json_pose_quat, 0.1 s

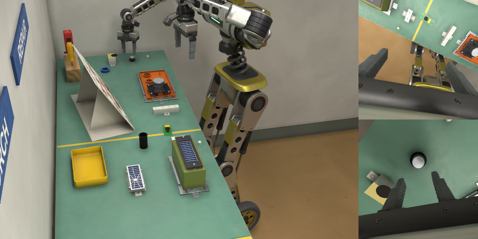R 328 -556 66, 0 0 -100, -74 67 0, 50. L 356 190 385, 0 0 -100, 0 -100 0, 110. Base. Camera 1064 1606 1090, -37 -75 -54, -90 43 1
{"right": {"position": [0.328, -0.556, 0.066], "rotation": [0.001, 0.404, -0.915, -0.001], "gripper": 0.050}, "left": {"position": [0.356, 0.190, 0.385], "rotation": [0.001, 1.000, 0.001, 0.000], "gripper": 0.110}, "base": [0.000, 0.000, 0.000]}

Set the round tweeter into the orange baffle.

{"right": {"position": [0.327, -0.560, 0.057], "rotation": [0.001, 0.404, -0.915, 0.001]}}
